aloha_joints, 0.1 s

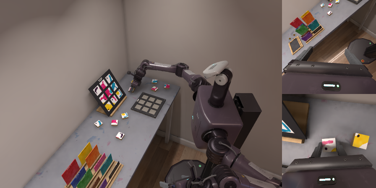R joints 38 70 -31 72 -67 -18 -93, 556 -562 24, 42 -8 -91, -20 -98 0, 46. L joints 86 137 -50 138 -65 52 -132, 284 350 287, 49 -47 -73, -86 -40 -32, 110. Torso joints 703. Base. Camera 388 740 1180, 5 -73 -68, -100 -4 -3
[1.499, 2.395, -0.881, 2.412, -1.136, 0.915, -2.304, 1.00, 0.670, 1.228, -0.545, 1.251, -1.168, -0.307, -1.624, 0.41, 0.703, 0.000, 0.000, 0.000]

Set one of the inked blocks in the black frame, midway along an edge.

[1.499, 2.394, -0.881, 2.412, -1.136, 0.915, -2.303, 1.00, 0.672, 1.227, -0.546, 1.247, -1.169, -0.306, -1.626, 0.32, 0.703, 0.000, 0.000, 0.000]
